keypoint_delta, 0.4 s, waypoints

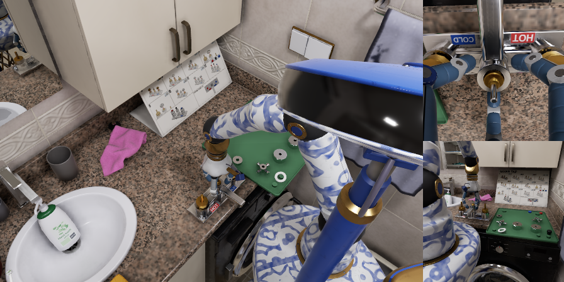R 31 995 644, 3 100 -3, -95 2 -30, 48, tips 0 -32 147, 28 16 147, -27 16 146. Base. Camera 1071, 1 77 64, 100 -1 0

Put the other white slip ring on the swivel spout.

R508439502503500501495500498t500501500i500500500m499500500
